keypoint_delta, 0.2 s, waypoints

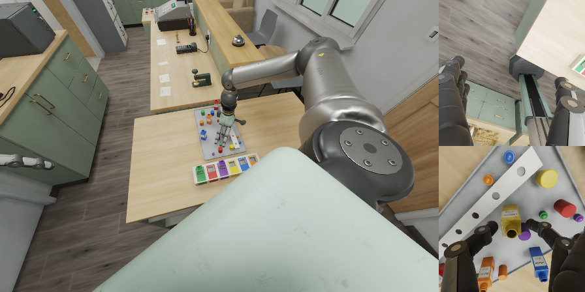R 42 653 517, -1 100 -4, -39 -4 -92, 41, tips 0 -30 145, 23 102 129, 0 28 146, -23 98 133. L -480 325 108, 0 100 0, 79 0 62, 126, tips 0 76 145, 23 -74 147, 0 -74 147, -23 -74 147. Base. Head -38 57. Camera 1578, 0 84 54, 100 0 0

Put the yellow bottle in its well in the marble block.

R501500500498500496501500504t500503500i500500500m500497500r500505496 L500500500 B500500500
